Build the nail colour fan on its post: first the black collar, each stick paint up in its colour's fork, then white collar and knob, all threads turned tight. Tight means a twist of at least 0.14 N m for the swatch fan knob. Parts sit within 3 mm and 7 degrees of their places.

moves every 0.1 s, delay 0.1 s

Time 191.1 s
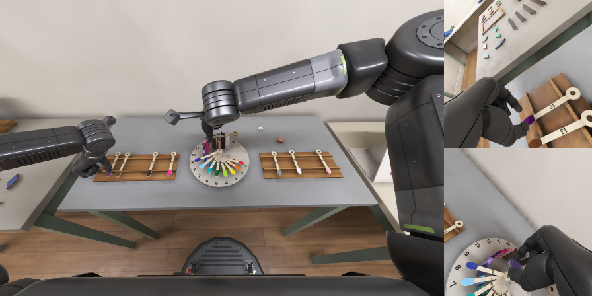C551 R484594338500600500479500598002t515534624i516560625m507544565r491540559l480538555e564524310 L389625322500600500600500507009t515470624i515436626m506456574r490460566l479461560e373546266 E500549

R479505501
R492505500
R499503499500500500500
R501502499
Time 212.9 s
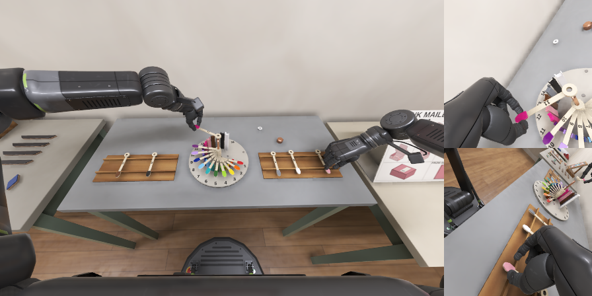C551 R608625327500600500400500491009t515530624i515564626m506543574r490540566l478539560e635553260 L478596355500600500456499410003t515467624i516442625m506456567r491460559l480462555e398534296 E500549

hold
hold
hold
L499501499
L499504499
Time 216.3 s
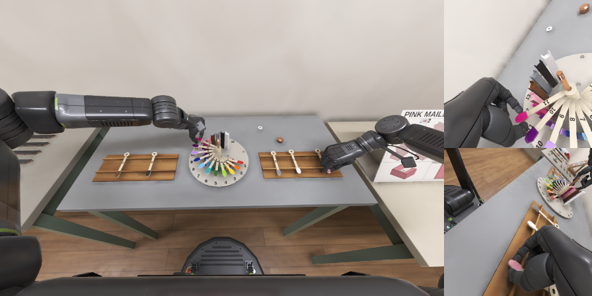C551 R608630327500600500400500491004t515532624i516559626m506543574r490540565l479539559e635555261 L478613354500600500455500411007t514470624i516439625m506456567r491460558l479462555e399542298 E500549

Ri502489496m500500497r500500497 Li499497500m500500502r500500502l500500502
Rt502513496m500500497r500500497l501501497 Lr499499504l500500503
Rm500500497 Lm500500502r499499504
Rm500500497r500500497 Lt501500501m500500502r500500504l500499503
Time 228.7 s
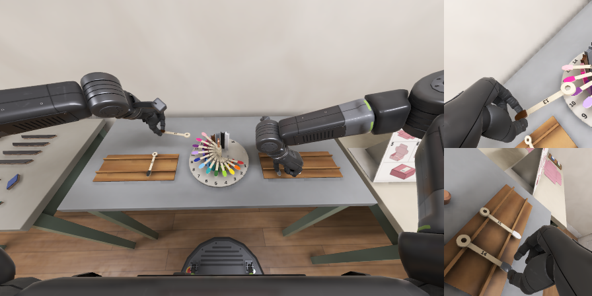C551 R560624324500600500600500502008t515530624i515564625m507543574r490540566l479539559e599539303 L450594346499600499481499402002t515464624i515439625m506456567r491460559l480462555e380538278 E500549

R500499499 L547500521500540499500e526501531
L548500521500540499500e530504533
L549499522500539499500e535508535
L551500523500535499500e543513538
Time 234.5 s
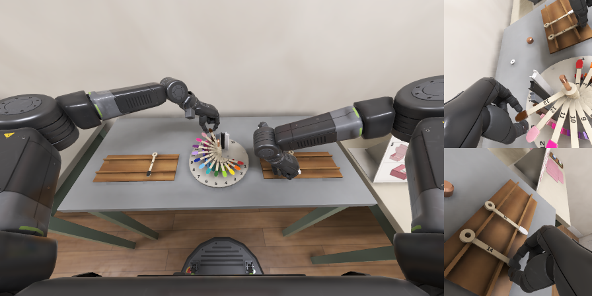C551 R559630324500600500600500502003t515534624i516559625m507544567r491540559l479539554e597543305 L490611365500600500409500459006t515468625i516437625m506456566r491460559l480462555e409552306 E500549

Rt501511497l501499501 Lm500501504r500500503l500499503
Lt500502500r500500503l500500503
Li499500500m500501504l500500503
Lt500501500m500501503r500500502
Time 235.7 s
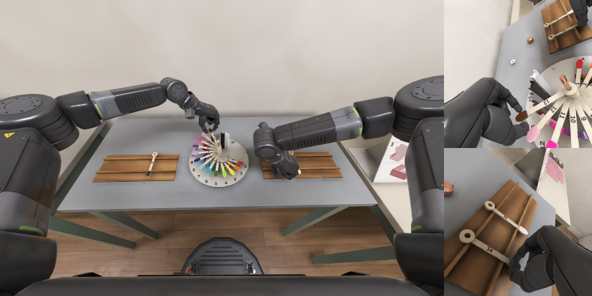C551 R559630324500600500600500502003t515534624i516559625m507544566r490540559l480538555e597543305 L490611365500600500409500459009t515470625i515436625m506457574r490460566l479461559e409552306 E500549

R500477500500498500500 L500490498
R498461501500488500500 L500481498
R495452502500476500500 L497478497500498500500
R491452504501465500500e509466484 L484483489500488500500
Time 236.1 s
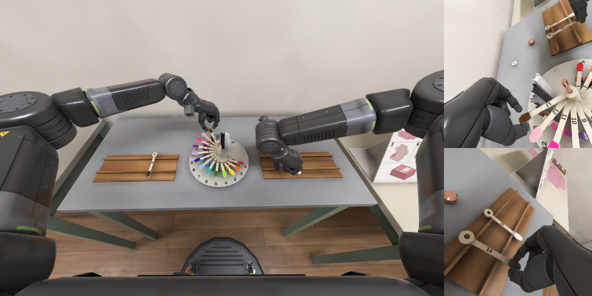C551 R559620324499600500599501512003t515534624i516559625m507544566r490540559l480538555e599538303 L490607364500600500409500458009t515470625i515436625m506457574r490460566l479461559e409550305 E500549

R488458507500459499500e510469483 L470492479500477500500
R484466510500458499500e510476484 L465500475500468500500
R481470512500458500500e511484484 L469503477500463500500e472488479
R477475514500458500500e512488486 L473505480500460500500e479498483
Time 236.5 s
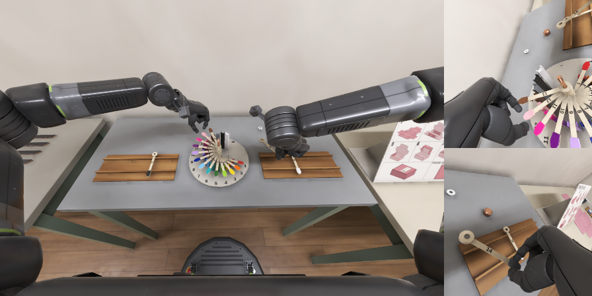C551 R554605328500600500580500560003t515534624i516559625m507544566r490540559l480538555e603526297 L479604358500600500426500432009t515470625i515436625m506457574r490460566l479461559e399543299 E500549

R476478517500457500500e512492487 L473507481500458500500
R473482519500456500500e511496489 L472506481500458500500
R471485520501456501500e510500491 L471506480500457500500
R469489520501455501500e508503494 L471506479500457500500
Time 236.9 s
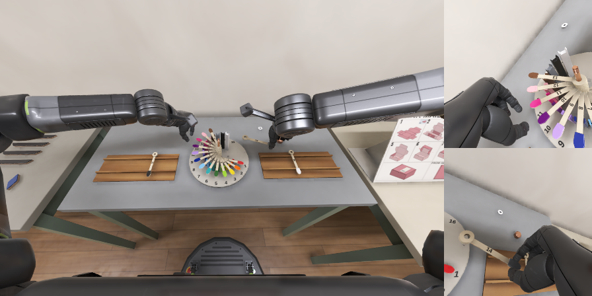C551 R544597335501600499534500594003t515534624i516559625m507544566r490540559l480538555e607523292 L469606350500600500473500404009t515470625i515436625m506457574r490460566l479461559e392543293 E500549

R469491520500455501500 L471506479500457500500
R468495521500455501500 L471507479499457500500
R468497522500455501500 L471507480499456500500
R469499521500457501500e493507510 L472507480499458501500e507500508
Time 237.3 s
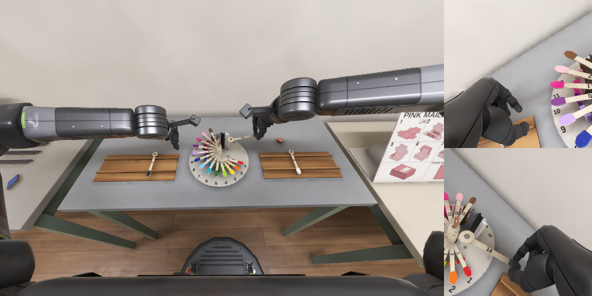C551 R530594344501600499468501595003t515534624i516559625m507544566r490540559l480538555e609525292 L456610342501600500536500407009t515470625i515436625m506457574r490460566l479461559e391545292 E500549

R470499520500458501500 L473507481499459501500e507498507
R471499519500460501500 L474507481500461501500e507499506
R471499519500461501500e485529522 L475508481499462501500
R470498520501460501500e482547527 L474507481499461501500
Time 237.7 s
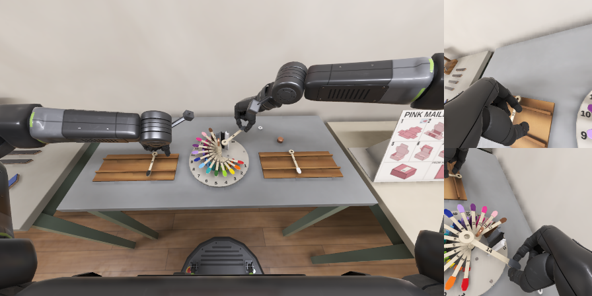C551 R520594351501600499428501569003t515534624i516559625m507544566r490540559l480538555e605528296 L447612335500600501574500432009t515470625i515436625m506457574r490460566l479461559e393545294 E500549

R470503520500458500500e472552530 L473510481499460500500e503497502
R468500522500457500500 L472511480499459500500e501494500
R463499524501459500500 L470513478500461500500e495499495
R462500523501466501500 L471518478499467500500
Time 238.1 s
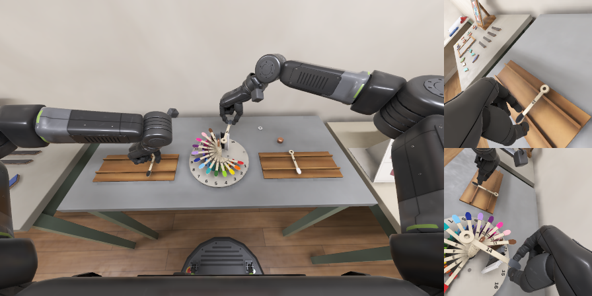C551 R508594359501600499402501521003t515534624i516559625m507544566r490540559l480538555e594543306 L436616328500600500598500479009t515470625i515436625m506457574r490460566l479461559e393545294 E500549

R469503519501480501500 L479521485500480500500
R480506513501491501500 L489520491
R493505507501498500500
R500503502 L502502498
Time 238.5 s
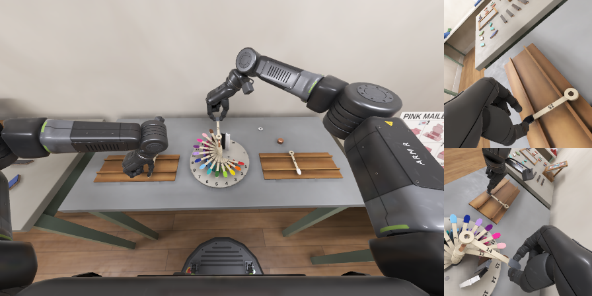C551 R497597366500600500400500496003t515534624i516559625m507544566r490540559l480538555e575550313 L430625323500600500600500503009t515470625i515436625m506457574r490460566l479461559e391550291 E500549

hold
hold
L500499500
hold
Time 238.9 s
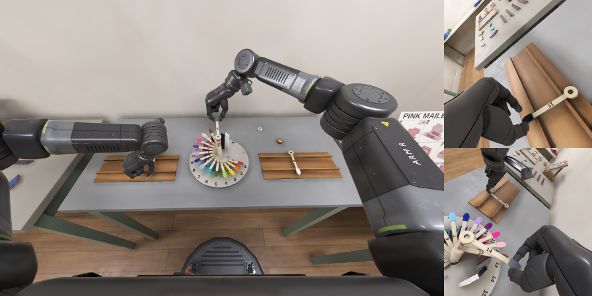C551 R497597367500600500400500496003t515534624i516559625m507544566r490540559l480538555e573551314 L429625323500600500600500503009t515470625i515436625m506457574r490460566l479461559e390551292 E500549

R501499499
hold
R502499499
R503499499 L503498499
hold
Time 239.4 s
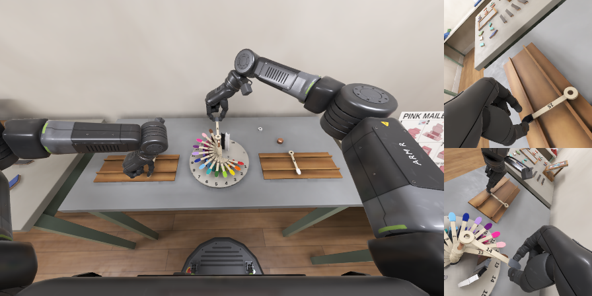C551 R497597367500600500400500496003t515534624i516559625m507544566r490540559l480538555e573551314 L429625323500600500600500503009t515470625i515436625m506457574r490460566l479461559e390551291 E500549

hold
hold
R501502498
R502504498
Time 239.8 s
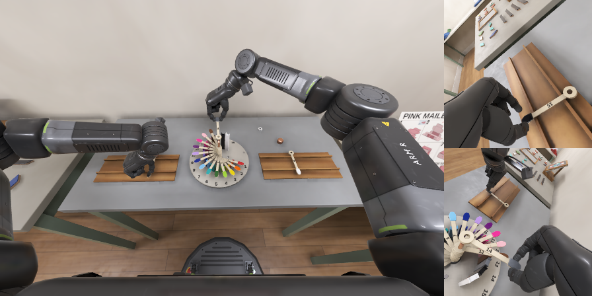C551 R497597367500600500400500496003t515534624i516559625m507544566r490540559l480538555e573551314 L430625323500600500600500503009t515470625i515436625m506457574r490460566l479461559e390551292 E500549

R502506498
R502506499
R501505499
R501504499
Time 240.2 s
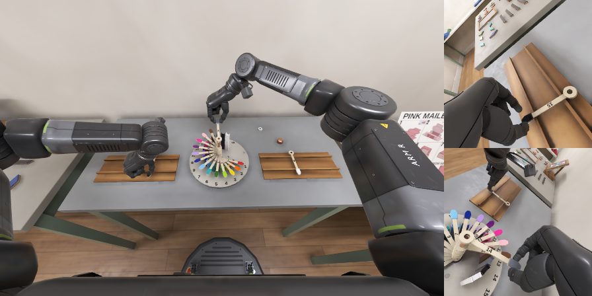C551 R498600367500600500400500496003t515534624i516559625m507544566r490540559l480538555e574552314 L430625323500600500600500503009t515470625i515436625m506457574r490460566l479461559e390551292 E500549

R501502498
hold
hold
hold
R500513499 L500504499t500502500i500498500
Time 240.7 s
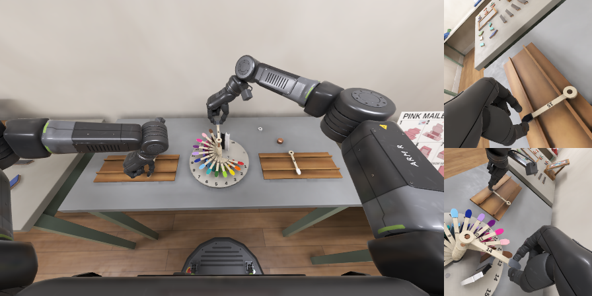C551 R498601366500600500400500496003t515534624i516559625m507544566r490540559l480538555e574553314 L430625323500600500600500503009t515470625i515436625m506457574r490460566l479461559e390551292 E500549

R500525499 L500509499
R500526499500499500500 L501512499
R500514500 L501511500500499500500
R501505499 L501507499
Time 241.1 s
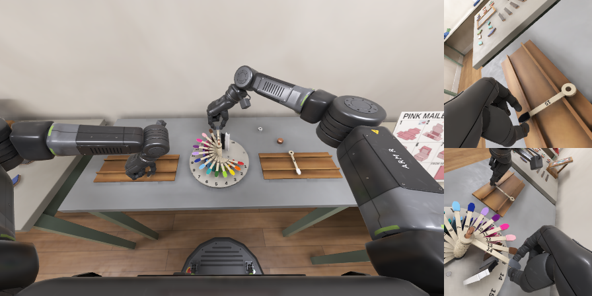C551 R497609366500600500400500496003t515534624i516559625m507544566r490540559l480538555e573557314 L430629323500600500600500503011t515472625i515435625m506457574r490460566l479461559e391552292 E500549

L500504498
L501501499
L501500499
hold
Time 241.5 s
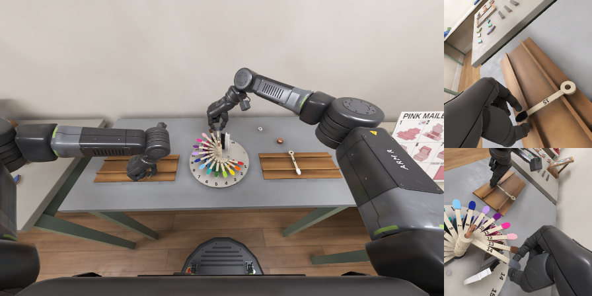C551 R497610367500600500400500495003t515534624i516559625m507544566r490540559l480538555e573558314 L430631323500600500600500504011t515472625i515435625m506457574r490460566l479461559e391554293 E500549

hold
Rt501506498i501495498l500500501 Lt500494500i500505500
Rt499500500i500499500l500500501
Rt500499500i500501500l501500500 Lt500494500i500505500
Rt500498500i500501500l501500500 Lt500495500i501506500
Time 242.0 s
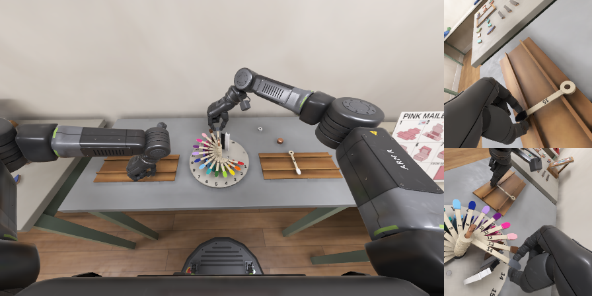C551 R497610366500600500400500495004t515533624i516560625m507544566r490540559l479538555e573558314 L430631323500600500600500504005t515468625i515438626m506457574r490460566l479461559e391554292 E500549

Ri500501500 Lt500498499i500503499
Rt500499500i500501500 Lt501493498i501507498m500500499r500499499l500500499
Lt501489496i502511496m500500497r500500497l501500497
Lt501487496i502511496
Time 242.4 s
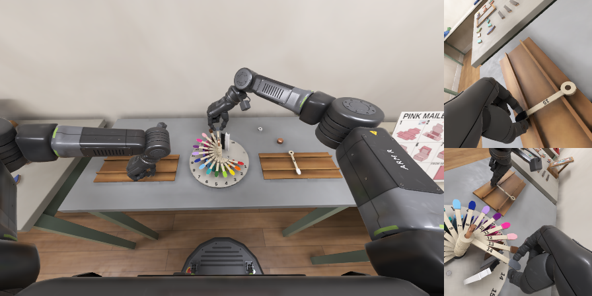C551 R497610366500600500400500495006t515531624i516562625m507544566r490540559l479538555e573558314 L430631323500600500600500504003t515467625i516440626m506456574r490460565l479461559e391554292 E500549

Rt500499500i499501500m500500502r500500502l500500501 Lt501487496i502512496m500500497r500500497
Ri499502500l500501503 Lm500500497r500500497l501500497
Rr500501504 Lm500500497
Rm499500502r500501504l500501503 Lm500500497r500500497
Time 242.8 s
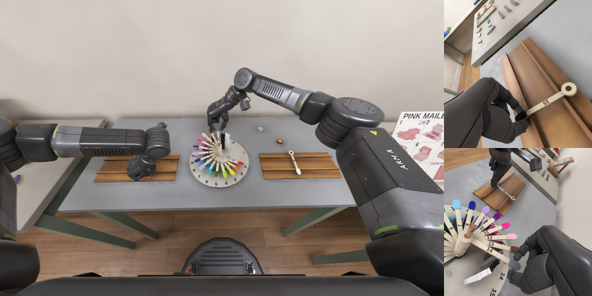C551 R497610366500600500400500495008t514530624i515563625m507543568r490540561l479538557e573558314 L430631323500600500600500504002t515466624i516441625m506456570r490460562l479461555e391554292 E500549

Rm499500502 Lm500500497r500500497l500500498
Rr500500502
Rm500500502r500500502l500500501 Lm500500498l501501501
Rm500500502 Lr500499499
Rm500500502
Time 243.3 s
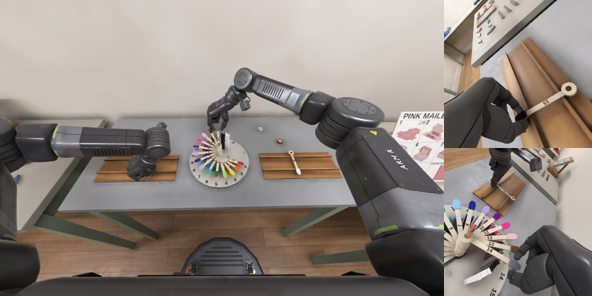C551 R497610366500600500400500495008t514530624i515564625m506543571r490540565l478539559e573558314 L430631323500600500600500504002t515466624i516441625m506456566r491460559l480462554e391554292 E500549

Rm500500502 Ll501501501
Rm500500502 Ll501501501
Rm500500502 Li502512496
Rm500501502
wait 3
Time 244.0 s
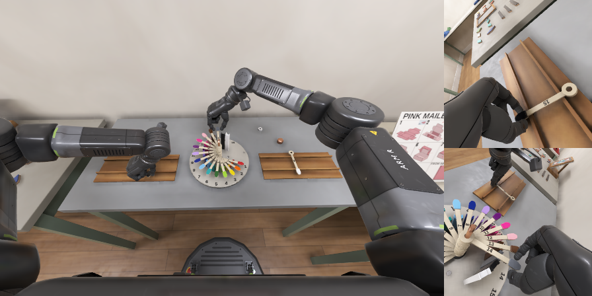C551 R497610366500600500400500495009t514530624i515564625m506544574r490541566l478539560e573558314 L430631323500600500600500504002t515466624i516441625m506456566r491460558l480463555e391554292 E500549

R501494499 L501489499
R501489499 L501477499500502500500e498486498
R501481499e500488501 L503459501500511500500
R504478497500502500500 L506450502500523501500
R520482491500512500500 L511448505500534500500
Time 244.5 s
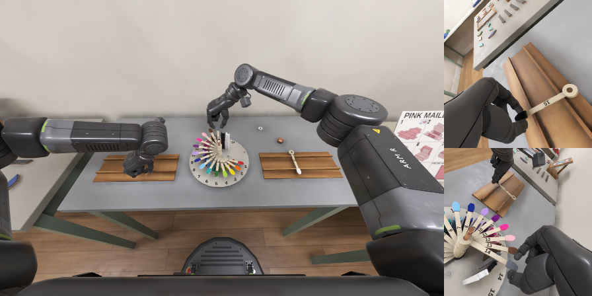C551 R498605366500600500400500495009t514530624i515564625m506544574r490541566l478539560e574554313 L430620323500600500600500495002t515466624i516441625m506456566r491460558l480463555e389545290 E500549

R538494481500524500500 L515457506500540500500
R546503478500535500500e568482475 L520464509500543500500
R542505478500541501500e557474473 L525469512501544501500e492483487
R535506481500542501500e542472475 L526474514500542500500
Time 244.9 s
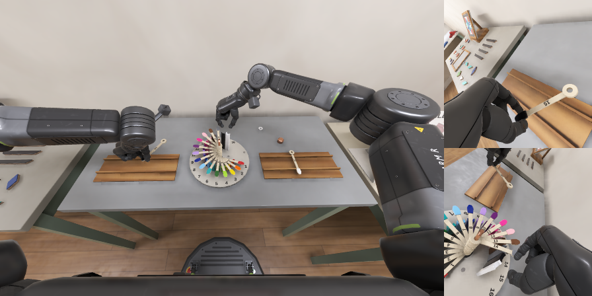C551 R509603361501600500402501522009t514530624i515564625m506544574r490541566l478539560e591550308 L435605326501600500587499451002t515466624i516441625m506456566r491460558l480463555e386540286 E500549

R530505482500541501500 L526479515500540500500
R530507483499540500500 L528484515500540500500
R531508483499542500500e523500483 L531487516501541500500e497500496
R534507483499543500500 L533490517500542500500e497499497
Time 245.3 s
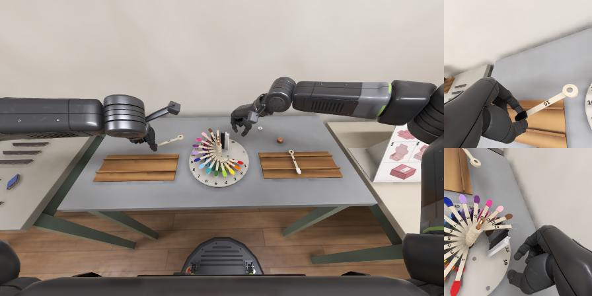C551 R521606355500600500428500570009t514530624i515564625m506544574r490541566l478539560e605540299 L445597332500600499549500413002t515466624i516441625m506456566r491460558l480463555e384535283 E500549

R535507483500545500500 L535492518500543499500e499500499
R536507483500545500500 L536495519500544499500e502501503
R535507482500545500500 L535497519500544499500e505503507
R535507482500545499500 L535499519500545499500e508504511
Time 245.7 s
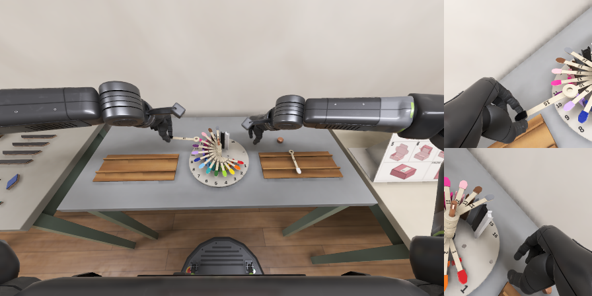C551 R534609348500600500478500598009t514530624i515564625m506544574r490541566l478539560e612542295 L458594339500600499494499400002t515466624i516441625m506456566r491460558l480463555e384535283 E500549

R535508482500546499500 L535499519500545499500e513505516
R535508483500546499500 L536500519500544499500e518506521
R536509482499546499500 L536500520500544499500
R536509481499545499500e496504504 L536500520500544499500
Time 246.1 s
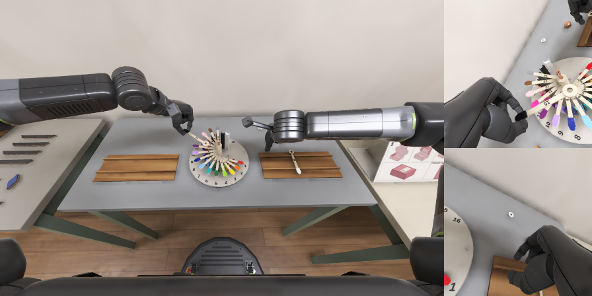C551 R548612342499600501537500593009t514530624i515564625m506544574r490541566l478539560e612544294 L472594347499600499439499421002t515466624i516441625m506456566r491460558l480463555e389536289 E500549

R536508481499545499500e497504503 L536499520501544499500
R535508482499545499500e499506502 L536499518501544499500
R535510481499546500500e503511499 L536501518500545499500
R536510481499543500500e508511494 L538499520500542499500
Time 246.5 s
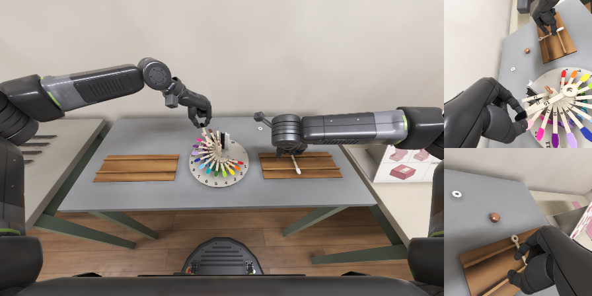C551 R562615335500600501583500556009t514530624i515564625m506544574r490541566l478539560e612546295 L485594355499600500405499468002t515466624i516441625m506456566r491460558l480463555e402543301 E500549

R539511480499539500500e512511489 L541498522501537500500
R536515481499530499500e514512487 L539501520501528500500
R526517485499517499500e512510489 L531503515501516500500
R513514491 L518504510501506500500
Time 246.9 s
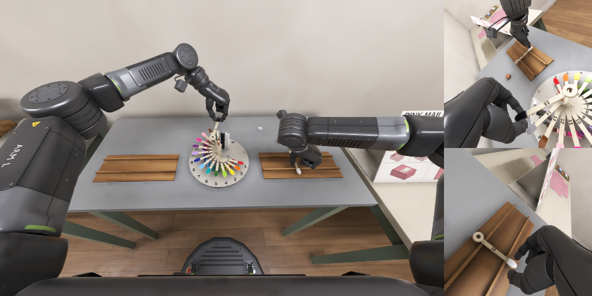C551 R576621328500600500600500507009t514530624i515564625m506544574r490541566l478539560e616551291 L501594363500600499401500517002t515466624i516441625m506456566r491460558l480463555e428549312 E500549

R504508496500501500500 L506505505
L499504502
hold
L499500499
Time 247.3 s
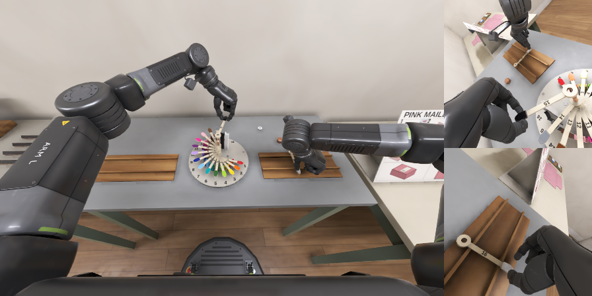C551 R579624326500600500600500502009t514530624i515564625m506544574r490541566l478539560e618552289 L505596366500600500403500522002t515466624i516441625m506456566r491460558l480463555e436550314 E500549

hold
hold
hold
hold
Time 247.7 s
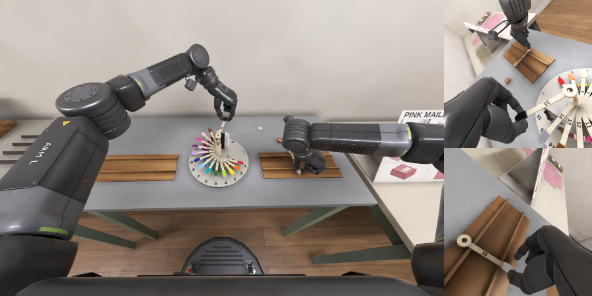C551 R580625326500600500600500502009t514530624i515564625m506544574r490541566l478539560e618552289 L505596366500600500402500522002t515466624i516441625m506456566r491460558l480463555e436550314 E500549

R498498499 L497499499
R496498499 L496499499
hold
hold
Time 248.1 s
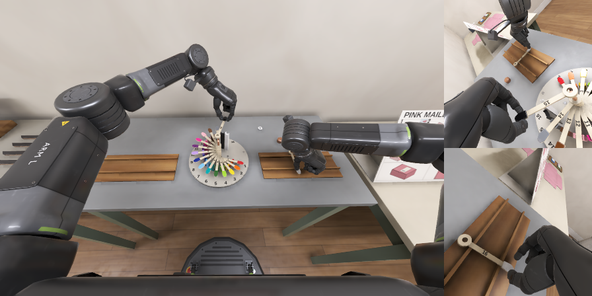C551 R579624326500600500600500502009t514530624i515564625m506544574r490541566l478539560e618552289 L505596366500600500402500522002t515466624i516441625m506456566r491460558l480463555e435550314 E500549

hold
L501502498
L502505497
L501508497
L499507498
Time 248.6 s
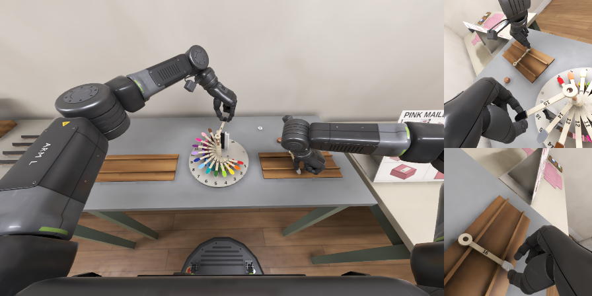C551 R579624326500600500600500502009t514530624i515564625m506544574r490541566l478539560e618552289 L505597366500600500402500522002t515466624i516441625m506456566r491460558l480463555e435551314 E500549

L498506499
L499504499
hold
hold
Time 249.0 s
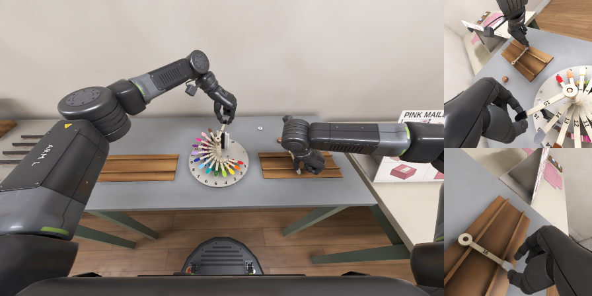C551 R579624326500600500600500502009t514530624i515564625m506544574r490541566l478539560e618552289 L505600365500600500402500522002t515466624i516441625m506456566r491460558l480463555e435553314 E500549

L499499498
hold
hold
R499503500t501498500i500502500 L497510499500498500500
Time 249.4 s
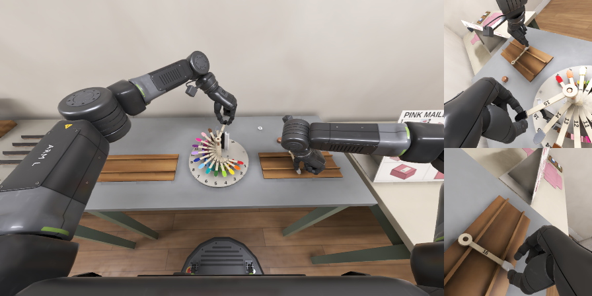C551 R579624326500600500600500502009t514530624i515564625m506544574r490541566l478539560e618552289 L505601365500600500402500522002t515466624i516441625m506456566r491460558l480463555e435553314 E500549

R500508500 L496519499500497500500
R500512500 L496521500
R499511500 L498512500
R499507499 L499505500
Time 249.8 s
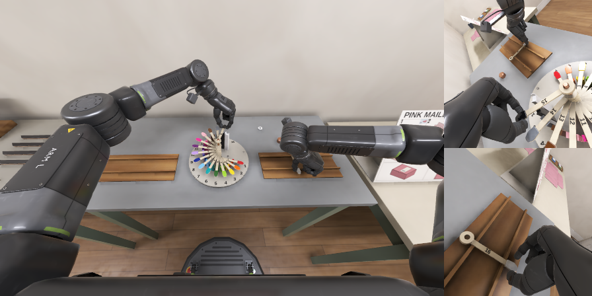C551 R579628326500600500600500502011t515528624i515566625m506544574r490541566l478539560e617554290 L504607365500600500402500519002t514466624i516441625m506456566r491460558l480463555e434556313 E500549

R499504499
hold
hold
hold
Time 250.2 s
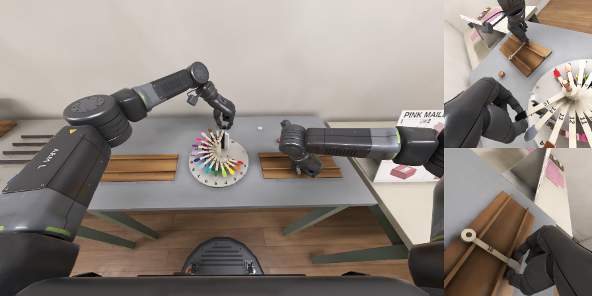C551 R579630326500600500600500502011t515528624i515566625m506544574r490541566l478539560e617555290 L505608366500600500402500519002t515466624i516441625m506456566r491460558l480463555e434557313 E500549

Rt500502500i500498500 Lt501491497i501509497l500500501
Rt500504500i500496500 Lt500497499i500503499l500500501
Rt500504500i500496500 Lt500501500i500499500l501500500
Rt499504500i500496500 Lt500501500i500499500l501500500
Rt499503500i500496500 Lt500502500i500498500
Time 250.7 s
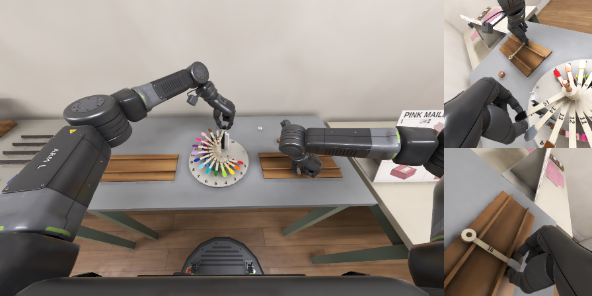C551 R579630326500600500600500502006t515532624i515562625m506544574r490541566l478539560e617555290 L504608366500600500402500519004t514467624i516439626m506456566r491460558l480463555e434557313 E500549

Rt500503500i501495500 Lt500502500i500498500
Rt500501499i500498499 Lt500502500i500498500
Rt501506498i501494498m500500498r500500499l501500499 Lm500500502r500500502l500500501
Rt501511496i501490496m500500497r500500497l501500497 Li499499500m500500505r500500503
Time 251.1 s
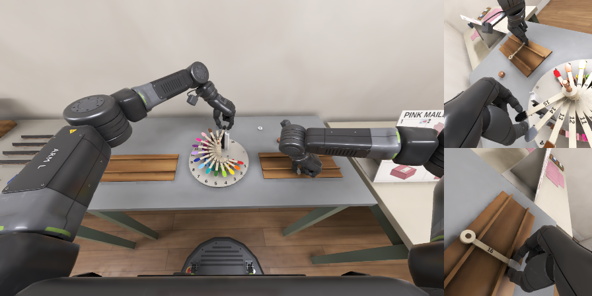C551 R579630326500600500600500502005t515532624i516560625m506544574r490541566l478539560e617555290 L504608366500600500402500519008t514469624i516437626m506456566r491460558l480463555e434557313 E500549

Rt502512497 Lt501501500
Ri502490497m500500497r500500497 Lm500500505l500499501
Rm500500497r500500497l501501497 Lm500501503r499500502
Rm500500497 Lm500500502
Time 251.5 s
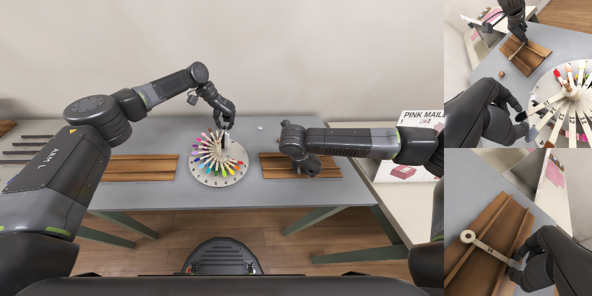C551 R579630326500600500600500502003t515534624i516560625m506544571r490540562l479539557e617555290 L505608366500600500402500519009t515470624i515436626m507456571r491460561l479462557e434557313 E500549

Rt501510497m500500497r500500497 Lm500500502r500500502l500500501
Ri501489496m500500497r500501497l500500498 Lr500500502l500500501
Lr500500502
Rm500500498l501499500 Lr500500502l500499501
Rl501499501 Lr500500502
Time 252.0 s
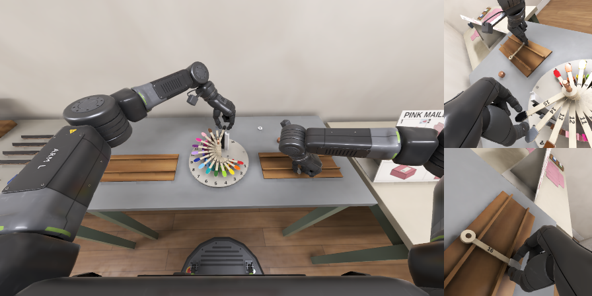C551 R579630326500600500600500502003t515534624i516559625m507544567r490541559l479540553e617555290 L505608366500600500402500519009t515470624i515436626m507457574r490460564l479462558e434557313 E500549

Ll500499501
Rl501499501
hold
Rl501499501
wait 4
R499489499 L499495499
R499476499500498500500 L499489499
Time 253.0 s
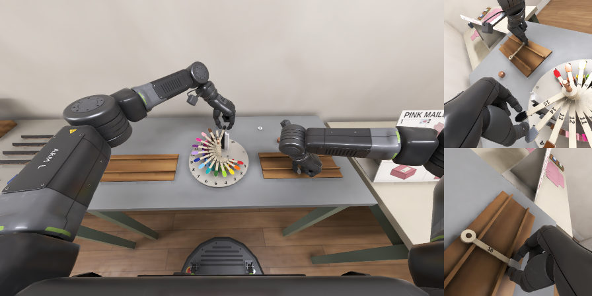C551 R579630326500600500600500502003t515534624i516559625m507544566r490541558l480538555e617555290 L504608366500600500402500519009t515470624i515436626m507457574r490460566l479461559e434557313 E500549

R496458500500489500500 L499481499
R493448502500478500500e508472490 L495477497500498500500e494486499
R487446506500467500500 L476480488500492500500e465486493
R481452509500460500500 L453486480500485500500e435488482
